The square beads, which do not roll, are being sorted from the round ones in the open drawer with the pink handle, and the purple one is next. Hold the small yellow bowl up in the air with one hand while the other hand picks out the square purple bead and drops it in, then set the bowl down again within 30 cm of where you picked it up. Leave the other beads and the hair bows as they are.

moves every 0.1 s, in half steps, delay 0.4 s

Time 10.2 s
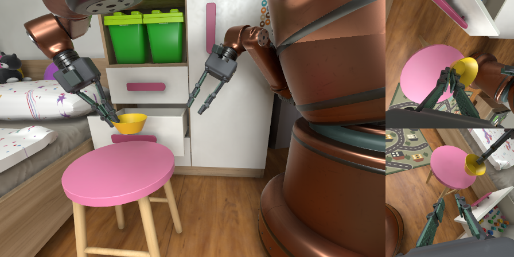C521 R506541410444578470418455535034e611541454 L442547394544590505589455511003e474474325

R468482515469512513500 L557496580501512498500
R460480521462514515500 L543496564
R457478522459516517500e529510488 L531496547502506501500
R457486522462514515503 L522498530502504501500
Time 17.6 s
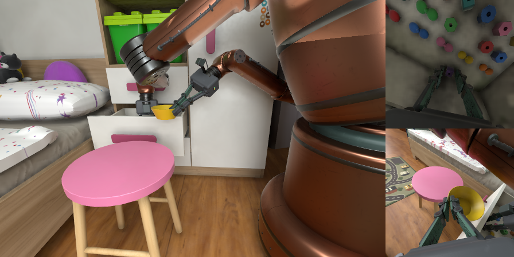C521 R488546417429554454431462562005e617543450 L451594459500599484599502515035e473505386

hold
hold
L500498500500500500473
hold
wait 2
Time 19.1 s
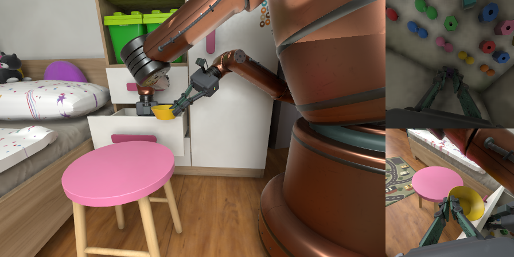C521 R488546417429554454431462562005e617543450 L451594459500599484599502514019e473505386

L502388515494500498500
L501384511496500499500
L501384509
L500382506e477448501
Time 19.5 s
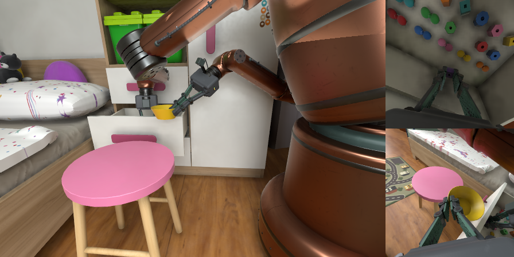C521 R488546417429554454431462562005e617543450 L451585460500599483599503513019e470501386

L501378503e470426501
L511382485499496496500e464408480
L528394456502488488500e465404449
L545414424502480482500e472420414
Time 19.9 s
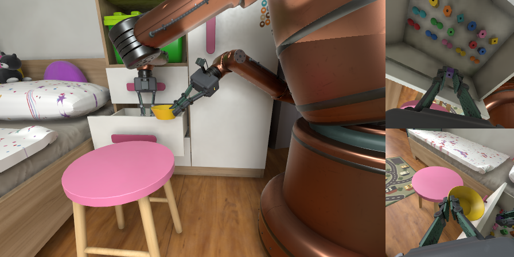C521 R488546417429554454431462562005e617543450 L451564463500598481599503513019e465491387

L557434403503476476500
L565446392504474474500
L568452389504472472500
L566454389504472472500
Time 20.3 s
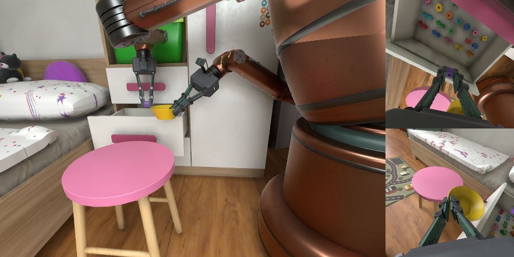C521 R488546417429553454431462562005e617543450 L453545459503598481599501517019e460476380

L564460396504474474500
L555482412503480478500
L545514435502484482500
L532544458
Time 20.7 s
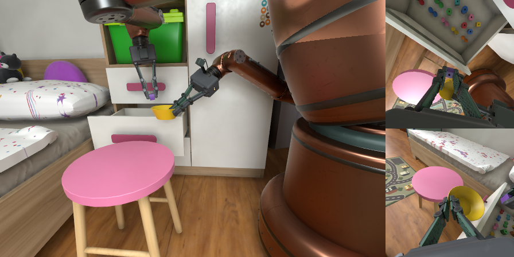C521 R488546417429554454431462562005e617543450 L462536444516598485595489529019e459469364

L522562477
L514560490
L509550497
L505534497
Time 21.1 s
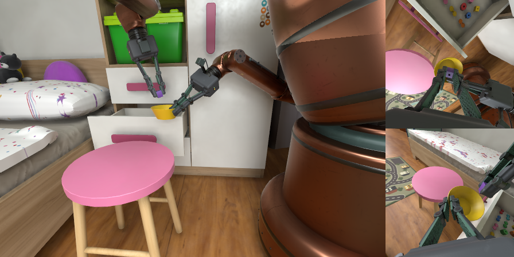C521 R488546417429553454431462562005e617543450 L472533428531595491588475541019e462457345

L502518501
hold
hold
hold
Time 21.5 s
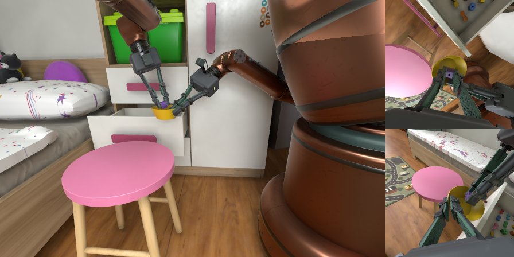C521 R488546417429554454431462562005e617543450 L475542426533594491587474542019e463461344

hold
L500498500500500500515
hold
hold
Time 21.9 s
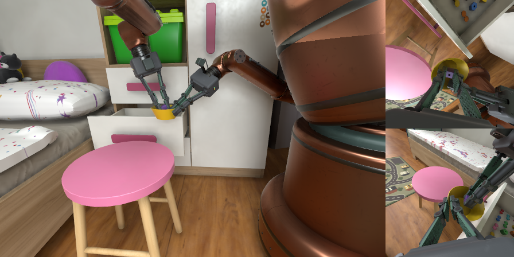C521 R488546417429554454431462562005e617543450 L475545426532594491587474542019e463462344

hold
hold
hold
L500488500
L498468499
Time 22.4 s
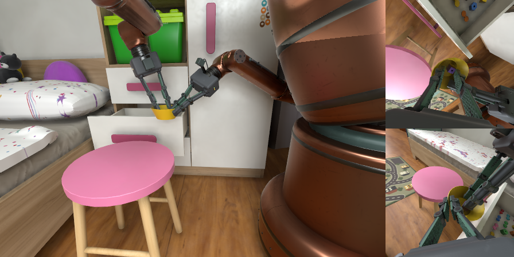C521 R488546417429554454431462562005e617543450 L475544426532594491587474542034e463462344

L494442500
L489420501
R500500487502496501500 L484410499501498503525
R497500463502490501500 L479412493503498505500
R492504432504482501500e472488502 L476422488505496510540
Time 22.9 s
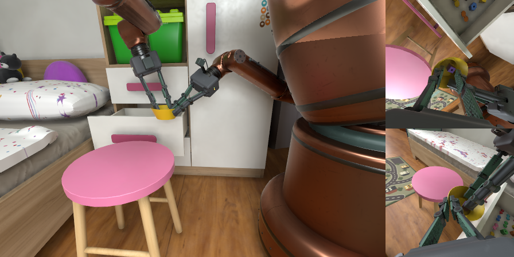C521 R488546417429554454431462562005e617543450 L474542426532594491587474542034e463460344

R485508405506476500500e459482498 L475436486505496510540
R480512389508472500500 L479452487505496510540
R478514382508472500500e441474502 L483464488504498508533
R478516388508474502500e438472512 L490478493
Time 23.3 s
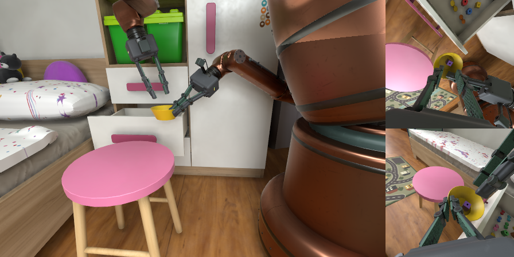C521 R487547414431554452429462560005e615543449 L471528425530595493587475543045e464450341

R481518398506476502500e442472520 L495486496501500503500
R486524418504482501500e449472524
R491536443502486501500e464480522
R496546467e482490517
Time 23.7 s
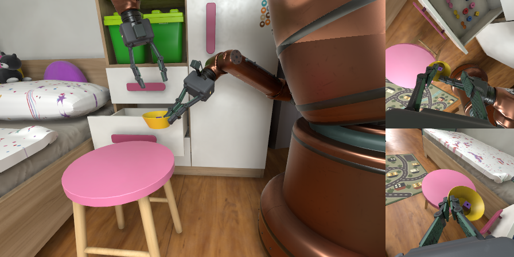C521 R484549395439556444421460546005e606538450 L468519423525597496588479544080e466441338

R498554487500496500500
R499550496
R502542501
R502528501
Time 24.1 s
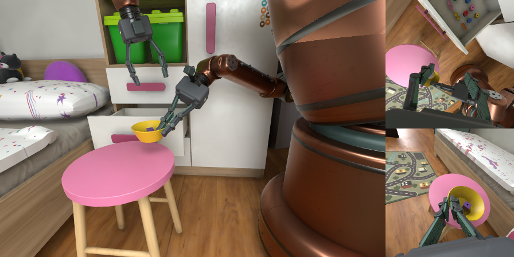C521 R481553382444557440417458537005e599535452 L467518423524597497588480544090e466440338

hold
hold
R500500500
hold
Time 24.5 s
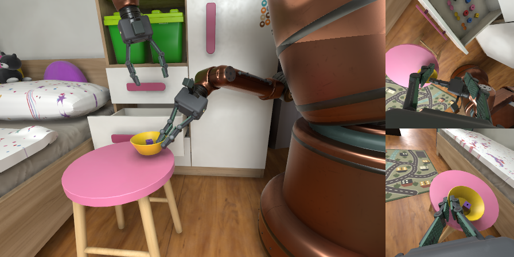C521 R481562381446558439416458535005e600535453 L467518423524597497588480544090e466440338

hold
R500498500500500500526
hold
hold
hold
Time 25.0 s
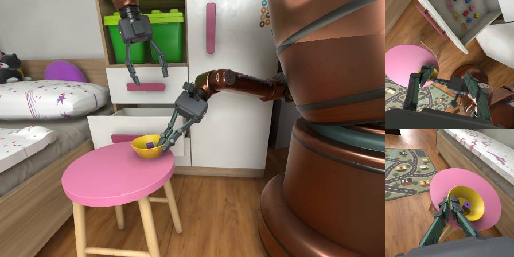C521 R481563381446558439416458536005e600535453 L467518423524597497588479544090e466440338

hold
hold
R508488500
R518468503
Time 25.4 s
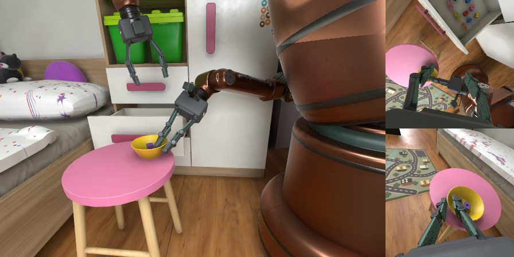C521 R481563381446558439416458536027e600535453 L467518423524597497588479544090e466440338

R528446504
R534428504e513506512
R533418502500500500531e507504513
R530412503
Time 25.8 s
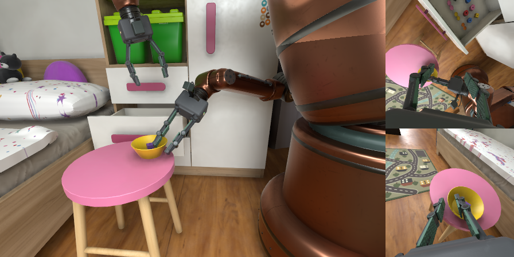C521 R481562381446558439416458535032e600535453 L467518423524597497588479544090e466440338

R524414503500500500540
R518422503500500500540
R513436500500498500540
R509452499500498500537
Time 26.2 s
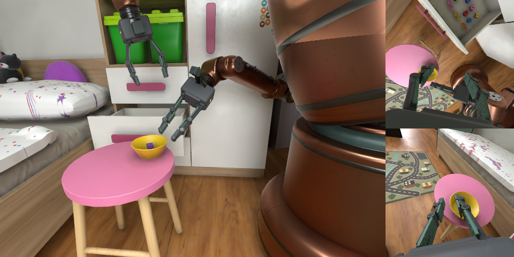C521 R487551381445558439416458536034e602537454 L467518423524597497588479544090e466440338

R506468500
hold
hold
hold
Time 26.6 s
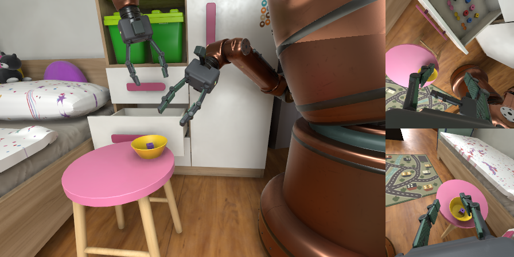C521 R490538382445558439416458536067e601536454 L467518423524597497588479544090e466440338

hold
hold
hold
hold
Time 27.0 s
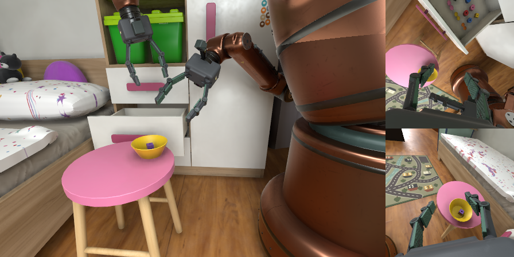C521 R490535382446558439416458535090e600536454 L467518423524597497588479544090e466440338

hold
hold
hold
hold
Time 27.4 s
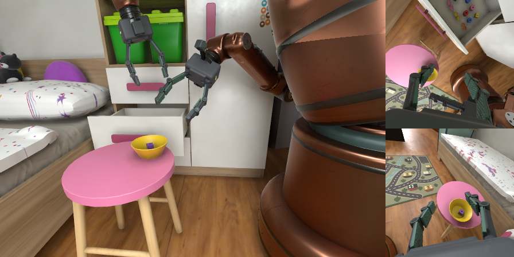C521 R490535382446558439416458535090e600536454 L467518423524597497588479544090e466440338

hold
hold
hold
hold
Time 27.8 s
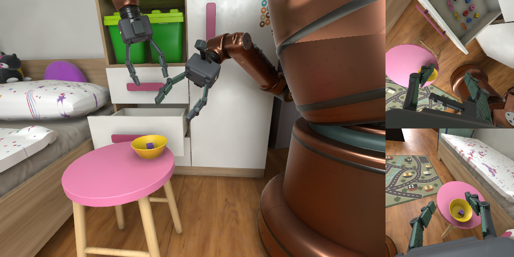C521 R490535382446558439416458535090e600536454 L467518423524597497588479544090e466440338

done
